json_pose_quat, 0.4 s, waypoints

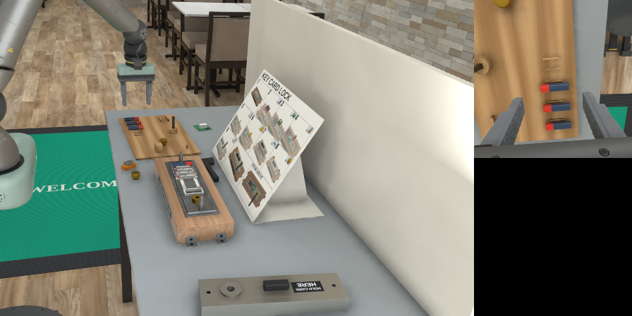R 450 246 114, 0 0 -100, -100 -6 0, 66. Base. Camera 286 -1308 656, 29 86 -43, 96 -29 6
{"arm": {"position": [0.450, 0.246, 0.114], "rotation": [0.003, 0.728, -0.685, 0.001], "gripper": 0.066}, "base": [0.000, 0.000, 0.000]}

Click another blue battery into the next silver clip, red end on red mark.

{"arm": {"position": [0.447, 0.261, 0.058], "rotation": [0.001, 0.731, -0.682, 0.000]}}
